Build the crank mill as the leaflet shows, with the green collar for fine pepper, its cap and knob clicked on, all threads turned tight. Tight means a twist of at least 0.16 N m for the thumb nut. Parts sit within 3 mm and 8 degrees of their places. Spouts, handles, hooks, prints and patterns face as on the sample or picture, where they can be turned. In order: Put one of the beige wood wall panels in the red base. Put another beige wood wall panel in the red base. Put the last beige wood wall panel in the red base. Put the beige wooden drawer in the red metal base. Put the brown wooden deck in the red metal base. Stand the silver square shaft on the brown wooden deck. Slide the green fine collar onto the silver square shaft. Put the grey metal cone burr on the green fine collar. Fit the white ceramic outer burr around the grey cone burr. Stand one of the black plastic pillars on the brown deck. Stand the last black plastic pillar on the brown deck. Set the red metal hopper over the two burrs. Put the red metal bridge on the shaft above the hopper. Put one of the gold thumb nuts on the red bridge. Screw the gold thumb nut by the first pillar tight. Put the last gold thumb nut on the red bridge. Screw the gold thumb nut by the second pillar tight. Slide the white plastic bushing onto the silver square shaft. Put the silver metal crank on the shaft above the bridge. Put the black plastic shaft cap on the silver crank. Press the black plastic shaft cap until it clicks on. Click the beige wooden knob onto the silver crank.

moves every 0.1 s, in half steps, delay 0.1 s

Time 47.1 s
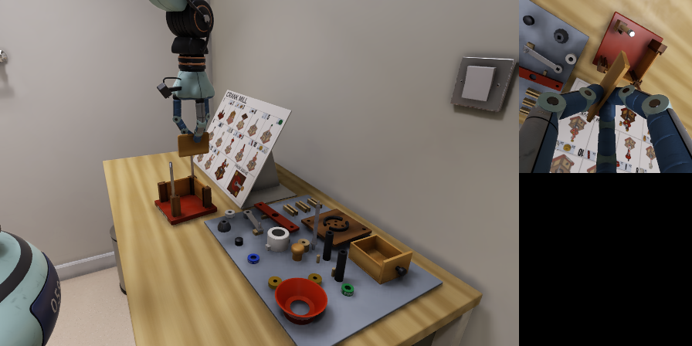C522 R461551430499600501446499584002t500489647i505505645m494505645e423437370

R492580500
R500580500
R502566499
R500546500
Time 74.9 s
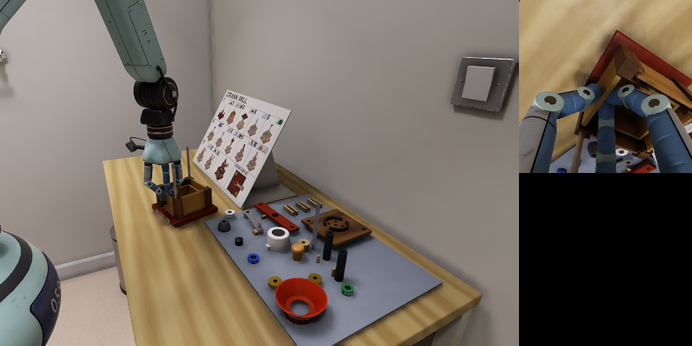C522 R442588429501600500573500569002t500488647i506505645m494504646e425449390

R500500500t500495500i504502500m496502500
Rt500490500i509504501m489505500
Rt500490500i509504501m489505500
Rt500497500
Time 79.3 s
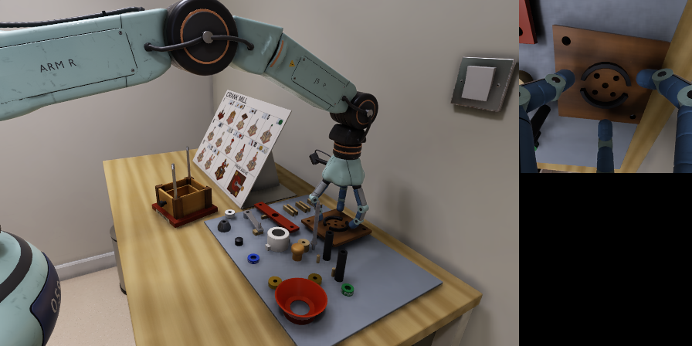C522 R549592410501600500599499515071t500457647i538522647m463521647e476496375

hold
R500504500
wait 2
Rt500505500i495497500m505498500
hold
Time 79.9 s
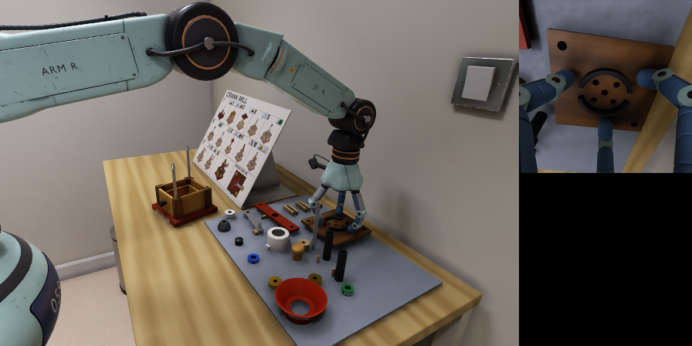C522 R549594411501600500599499515071t500457647i538522647m463521647e476498375

Rt500505500m505498500
Rt500506500i495497500m504497500
Rt500506500i495497500m504497500
Rt500506500i495497500m504497500
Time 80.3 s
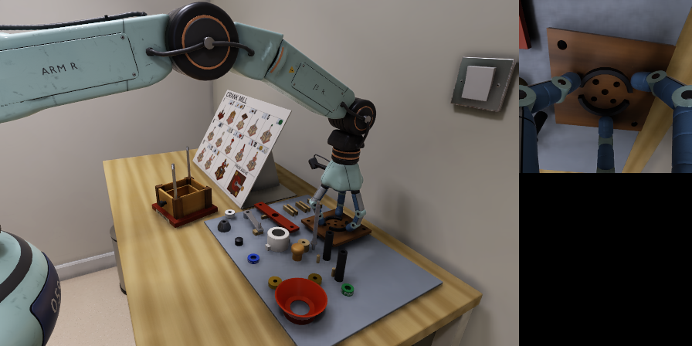C522 R549594411501600500599499515058t500464647i532519647m468519647e476498375

Rt500506498i493496498m507496498
Rt500506498i492495497m508495497
hold
hold
Rt500505499i494496499m506497499
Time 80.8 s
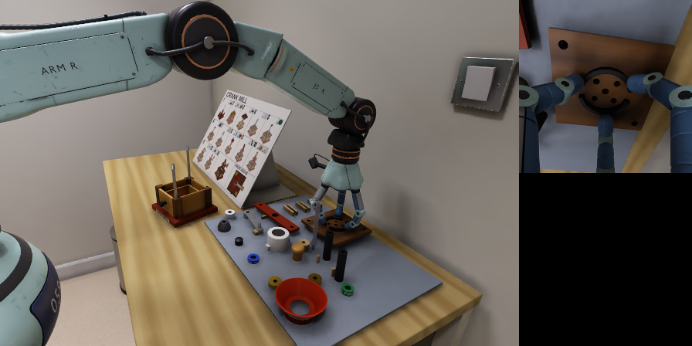C522 R549594411501600500599499515049t500467646i528516646m472516645e476498375

Rt500505499i494496499m507496499
Rt500505499i492496498m508496498
Rt500505499m509495498
Rt500506498i490495497m510495497
Rt500507498i489494496m511494496
Ri488494496m512493496
Rt500509497i487493495m513493495
Ri486492495m514492495
Rt500510496i485492494m516492494
Rt500511496i483491493m517491493
Rt500512496i482491493m518490493
Rt500513495i481490492m519490492
hold
Rt500515494i479489491m521489491
Rt500516494i478488490m522488490
hold
Rt500517493i476487489m524487489
Rt500518493i475487488m525486488
Rt500519492i474486487m526486487
hold
Rt500521491i472485485m528485485
hold
Rt500522490i471484484m530484484
Rt500523490i470483483m531483483
Rt500524489i469483482
Rt500525488i468482481m532482481
hold
Rt500526487i466481479m534481479
hold
R499502498
R499496498
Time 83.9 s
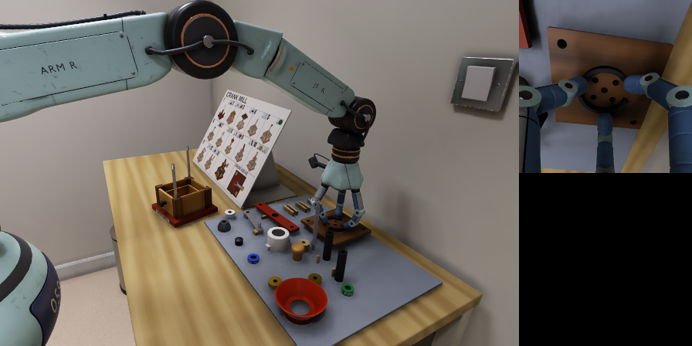C522 R549593411501600500599499515045t500471645i527514646m473515646e476497375

R500488500
R500482500
R500486500
hold
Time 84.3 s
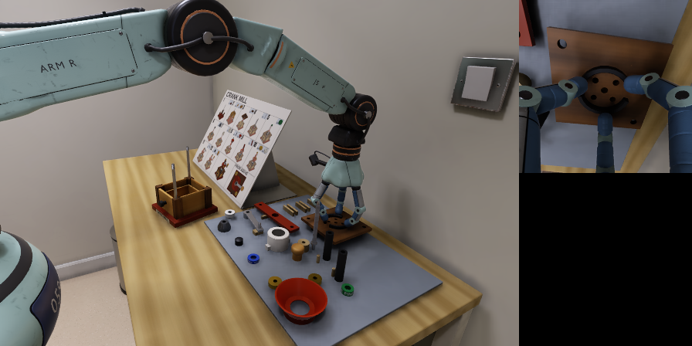C522 R549591410501600500599499515045t500471645i527515646m473515646e476496375

hold
hold
hold
R500484500
R500464500
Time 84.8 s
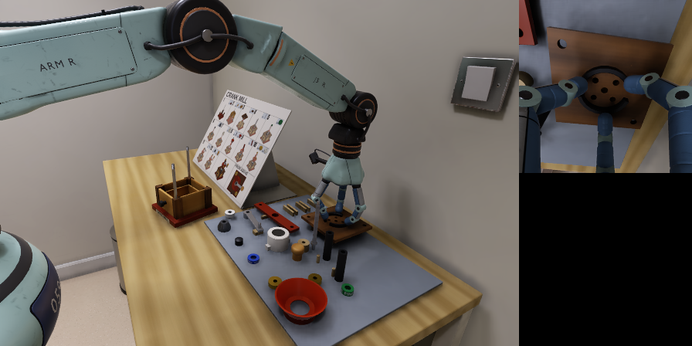C522 R549591410501600500599499515045t500471645i527515646m473515646e476496375

R500436500
R498418501
R492402502501502502500
R483400505501508502500
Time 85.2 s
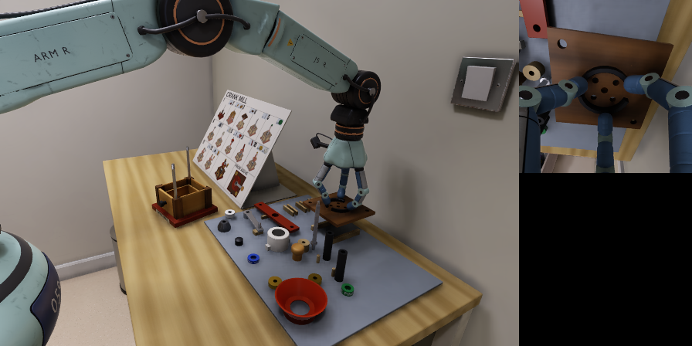C522 R549578411501600500599499515045t500471645i527515646m473515646e474489374

R457414510498520501500
R432436515498530501500
R417454521500536500500
R413468522500538500500
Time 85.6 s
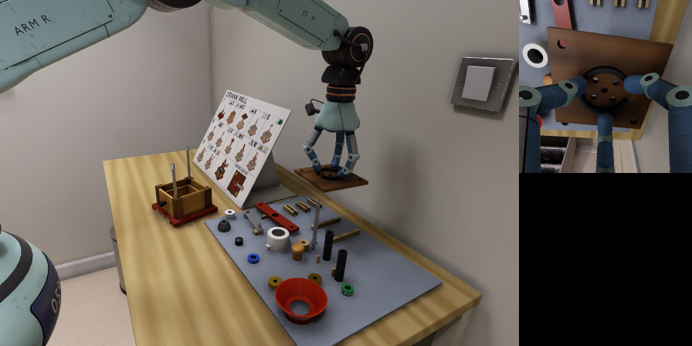C522 R540560413501600500600499501045t500471645i527515646m473515646e466472373

R411476523501538502500
R408480521501538502500
R408484521499538502500
R409488523498538501500
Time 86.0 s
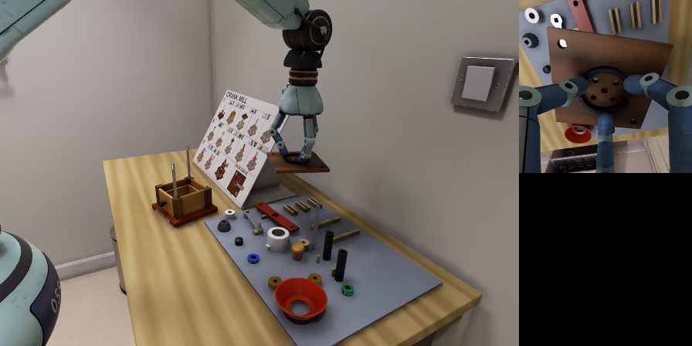C522 R520554418501600500596499472045t500471645i527515646m473515646e453457373

R407490524500538500500
R406492522500538500500
R408494521501538502500
R407494524501538502500
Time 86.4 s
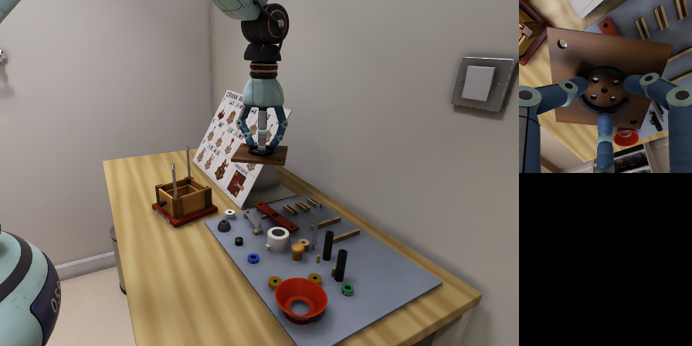C522 R500552423501600500584499446045t500471645i527515646m473515646e441447373

R407494524500538500500
R407496524500538500500
R406498522500538500500
R408500521498538501500
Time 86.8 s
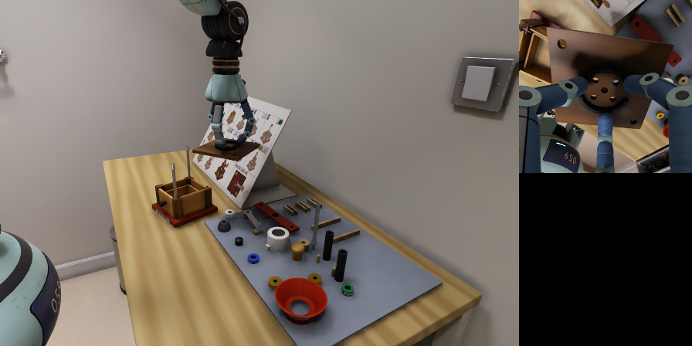C522 R480551428502600500566499424045t500471645i527515646m473515646e431441372

R409502523499538502500
R409506523501536502500
R422512520500526500500
R440518515500516500500
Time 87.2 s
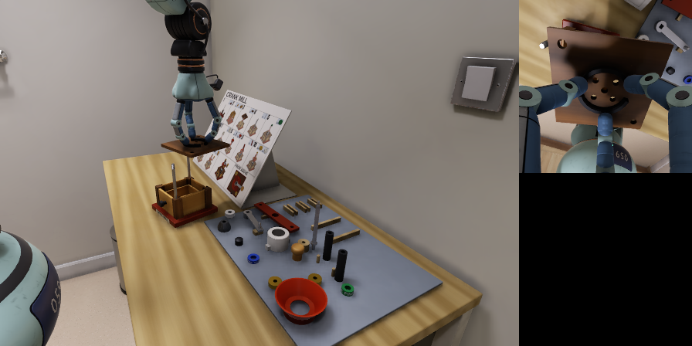C522 R460551433502600500542499409045t500471645i527515646m473515646e422438373

R467522507501508502500
R488522501
R498514501
hold
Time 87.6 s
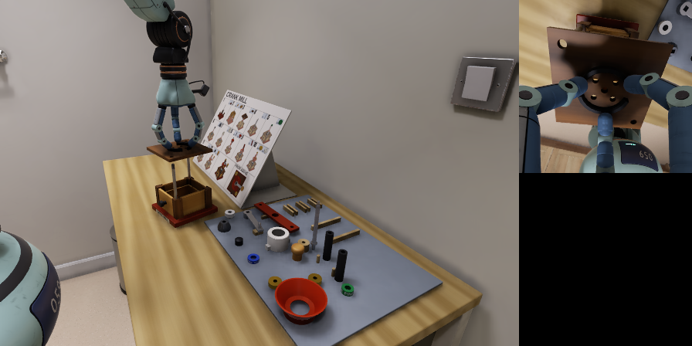C522 R451556435501600500535499406045t500471645i527515646m473515646e420438375

hold
hold
R502500499500502500500
R502502499
